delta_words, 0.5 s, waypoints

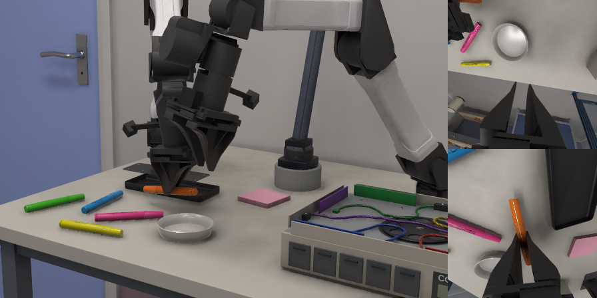R -101 409 1354, 17 99 1, 55 -11 83, 14. L -24 308 1171, -28 96 -9, 72 15 -67, 21. Camera 452, 0 24 97, 100 -1 0

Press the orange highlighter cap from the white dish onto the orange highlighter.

R left 3 down 30 away 18 tipnear 2 ccw 14 tipleft 9 close 10 L tipaway 0
